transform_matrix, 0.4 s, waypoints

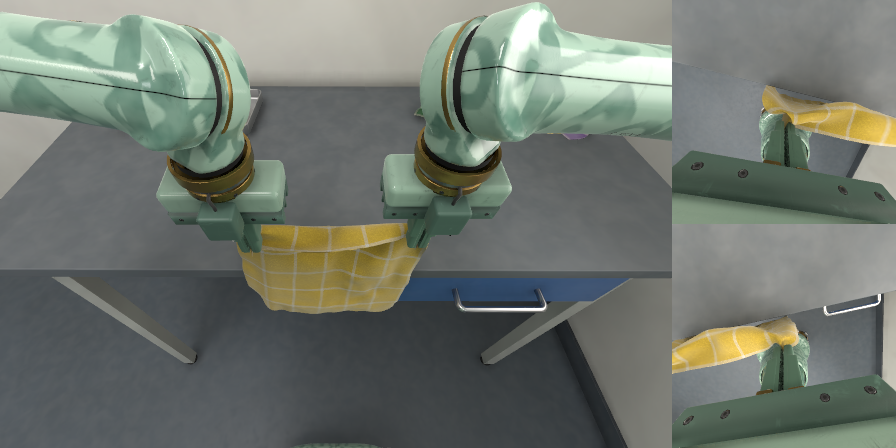R 382 -103 1008, 9 0 -100, 0 -100 0, 2. L 379 107 1004, 8 0 -100, 1 -100 0, 3. Base. Head 0 52. Camera 160 0 1319, 62 0 -79, 0 -100 0
right matrix: 0.996 0.002 0.086 0.382 0.002 -1.000 0.004 -0.103 0.086 -0.004 -0.996 1.008; gripper: 0.002
left matrix: 0.997 0.008 0.080 0.379 0.008 -1.000 0.005 0.107 0.080 -0.004 -0.997 1.004; gripper: 0.003
base: 0.000 0.000 0.000
head: -0.002 0.908

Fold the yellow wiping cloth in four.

right matrix: 0.994 0.001 0.110 0.427 0.001 -1.000 0.007 -0.105 0.110 -0.007 -0.994 0.975; gripper: 0.006
left matrix: 0.995 0.009 0.103 0.422 0.009 -1.000 0.001 0.109 0.103 0.000 -0.995 0.969; gripper: 0.005
head: -0.001 0.908
